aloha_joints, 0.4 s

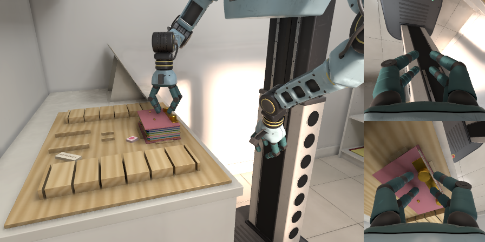R joints 14 43 -52 119 -144 87 95, 333 -148 878, 4 5 -100, -78 63 0, 36, tips 19 -28 131, 19 25 131, -19 20 131, -19 -20 132. L joints 32 45 -114 110 -140 38 3, 74 86 760, -31 -35 -88, 22 -93 29, 19, tips 19 18 131, 19 -18 131, -19 -18 131, -19 18 131. Torso joints 831. Base. Camera 666 633 1140, -43 -84 -34, -89 46 -2
[0.554, 0.779, -1.989, 1.921, -2.445, 0.663, 0.050, 0.17, 0.019, 0.018, 0.131, 0.019, -0.018, 0.131, -0.019, -0.018, 0.131, -0.019, 0.018, 0.131, 0.248, 0.742, -0.908, 2.074, -2.509, 1.527, 1.664, 0.32, 0.019, -0.028, 0.131, 0.019, 0.025, 0.131, -0.019, 0.020, 0.131, -0.019, -0.020, 0.132, 0.831, 0.000, 0.000, 0.000]

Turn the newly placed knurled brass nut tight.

[0.554, 0.779, -1.989, 1.921, -2.445, 0.663, 0.050, 0.18, 0.019, 0.018, 0.131, 0.019, -0.018, 0.130, -0.019, -0.018, 0.130, -0.019, 0.018, 0.130, 0.280, 0.760, -0.946, 2.074, -2.480, 1.510, 1.505, 0.28, 0.018, -0.024, 0.131, 0.019, 0.024, 0.131, -0.019, 0.023, 0.131, -0.019, -0.023, 0.131, 0.831, 0.000, 0.000, 0.000]
